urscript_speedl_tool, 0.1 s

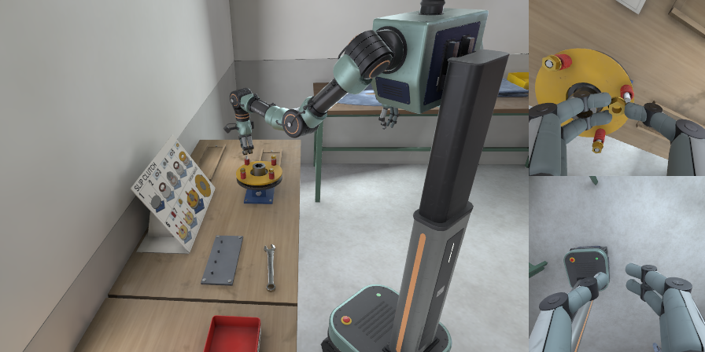R 538 659 1568, 0 100 0, 79 0 61, 22, tips 0 -20 145, 12 19 146, -12 19 147. L -109 676 1374, 0 100 -1, -32 1 95, 13, tips 0 17 129, 12 -14 131, -12 -13 131. Base. Camera 1699, -2 50 87, 100 4 0

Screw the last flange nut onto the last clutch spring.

speedl(in_tool([0.000, 0.000, 0.000, 0.00, 0.00, 0.00]), a=5) # right
rq_move(211) # right
set_thumb([0.000, 0.000, 0.000]) # right
set_index([0.000, 0.000, 0.000]) # right
set_middle([0.000, 0.000, 0.000]) # right
speedl(in_tool([-0.022, 0.043, 0.022, 0.00, 0.02, -0.48]), a=5) # left
rq_move(255) # left
set_thumb([0.000, 0.000, 0.000]) # left
set_index([0.000, 0.000, 0.000]) # left
set_middle([0.000, 0.000, 0.000]) # left
set_base([0.000, 0.000, 0.00])
